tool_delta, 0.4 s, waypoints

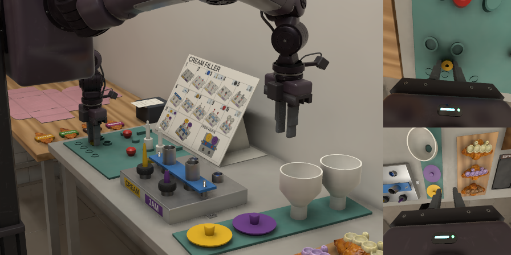R 208 467 1322, 0 100 0, 51 0 -86, 28. L -334 738 1985, -1 100 0, 63 0 -78, 28. Base. Camera 1613, 0 33 94, 100 1 0

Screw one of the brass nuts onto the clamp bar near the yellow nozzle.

R500500500 L501522467499500492472 B500500500
